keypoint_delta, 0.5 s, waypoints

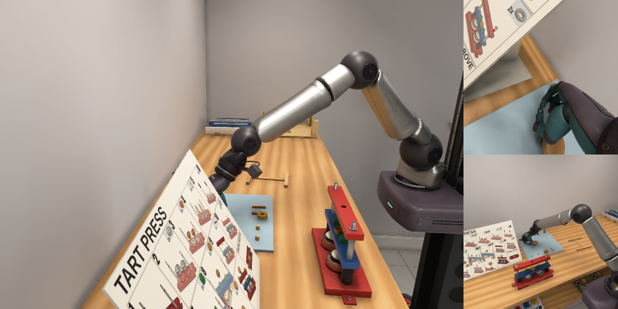R -61 458 772, 0 100 0, -91 0 -41, 3, tips 18 33 106, 18 59 108, 6 44 64, -10 42 58, -22 41 52. Base. Camera 488, 0 32 95, 100 0 0

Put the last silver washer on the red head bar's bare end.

R604427497497499500505500504t500503498i500496498m500501500r500501499l500500500 B500500500
